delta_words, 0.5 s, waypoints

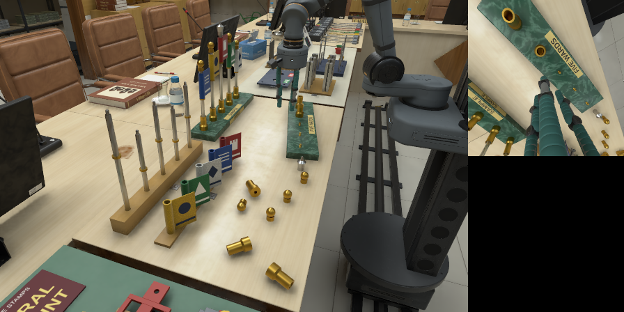R 193 435 1084, 1 100 1, 99 -1 -16, 42. Base. Camera 535, 0 52 86, 100 0 0

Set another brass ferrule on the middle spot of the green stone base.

R left 24 down 17 near 24 tipnear 1 ccw 43 B500500500
